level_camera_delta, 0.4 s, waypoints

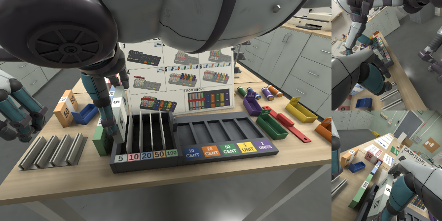R -120 208 289, 2 99 14, -12 -14 98, 119, tips 21 -18 148, 30 138 149, 6 135 152. L -299 215 201, 0 100 0, -99 0 -12, 12, tips 21 -42 153, 30 -74 155, 6 -74 155. Base. Head -7 39. Camera 368, 0 62 78, 100 0 0

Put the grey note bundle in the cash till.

R499528499t499507501i498487504m503496500 L500500500500500500501t500500500i500501500m500501500 B500500500
